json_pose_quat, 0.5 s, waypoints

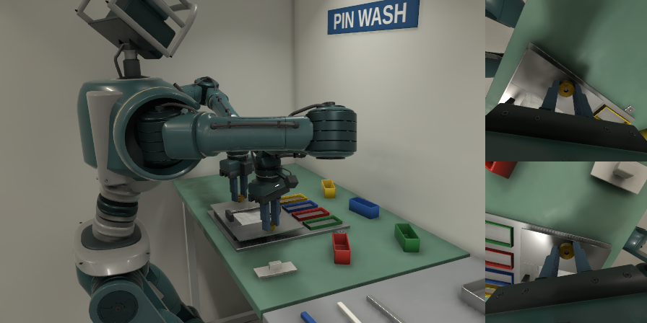R 318 -123 52, 2 -1 -100, -89 -45 -1, 27. L 319 106 50, 0 0 -100, 92 39 0, 27. Base. Camera -78 -988 484, 34 90 -27, 93 -36 -4
{"right": {"position": [0.318, -0.123, 0.052], "rotation": [0.001, -0.852, 0.523, -0.010], "gripper": 0.027}, "left": {"position": [0.319, 0.106, 0.050], "rotation": [0.003, -0.550, -0.835, -0.001], "gripper": 0.027}, "base": [0.000, 0.000, 0.000]}

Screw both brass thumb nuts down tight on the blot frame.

{"right": {"rotation": [0.001, -0.845, 0.535, -0.009], "gripper": 0.000}, "left": {"position": [0.319, 0.106, 0.049], "rotation": [-0.001, -0.561, -0.828, 0.001], "gripper": 0.000}}
